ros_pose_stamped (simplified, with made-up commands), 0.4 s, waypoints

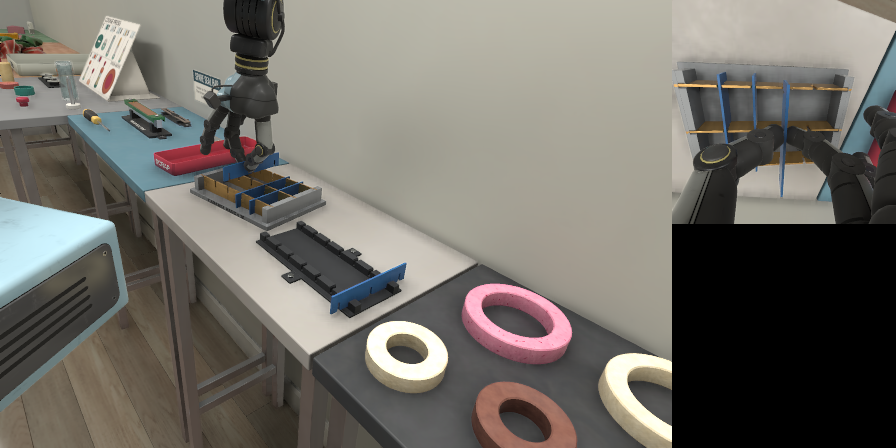R 690 20 968, 6 10 -99, 39 91 11, 0, tips 0 -10 175, 30 95 176, 0 9 177, -30 95 176. Camera -64 -345 1262, 87 19 -46, 26 -96 8
pose: {position: {x: 0.6904, y: 0.0203, z: 0.9679}, orientation: {x: 0.203, y: 0.977, z: 0.055, w: 0.020}}
gripper: {position: 0.0000}
thumb: {thumb_x: 0.0000, thumb_y: -0.0104, thumb_z: 0.1749}
index: {index_x: 0.0303, index_y: 0.0949, index_z: 0.1757}
middle: {middle_x: 0.0000, middle_y: 0.0095, middle_z: 0.1772}
ring: {ring_x: -0.0303, ring_y: 0.0950, ring_z: 0.1762}

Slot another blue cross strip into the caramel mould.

pose: {position: {x: 0.6917, y: 0.0217, z: 0.9608}, orientation: {x: 0.203, y: 0.977, z: 0.056, w: 0.023}}
thumb: {thumb_x: 0.0000, thumb_y: 0.0039, thumb_z: 0.1675}
index: {index_x: 0.0303, index_y: 0.0945, index_z: 0.1759}
middle: {middle_x: 0.0000, middle_y: -0.0148, middle_z: 0.1643}
ring: {ring_x: -0.0303, ring_y: 0.0957, ring_z: 0.1757}
